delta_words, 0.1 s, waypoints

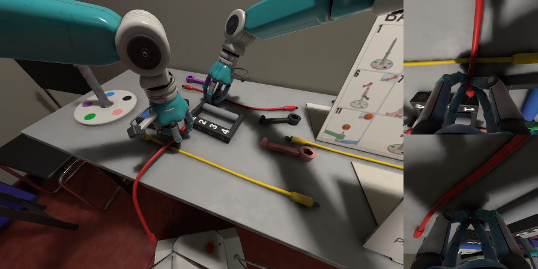R 31 278 415, -35 93 -15, -47 -31 -83, 4, tips 0 -9 121, 8 0 121, 0 8 122, -8 0 121. L -66 270 246, 8 99 8, -96 10 -27, 12, tips 0 7 120, 13 0 122, 0 -19 124, -14 0 122. Base. Head -8 48. Camera 294, 0 74 67, 100 0 0

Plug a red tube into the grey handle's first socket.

R up 1 close 4t500513492i482500486m500480484r519500486 L right 0 tipaway 0 close 12t500481485i469500476m500539471r533500473 B500500500 E501500
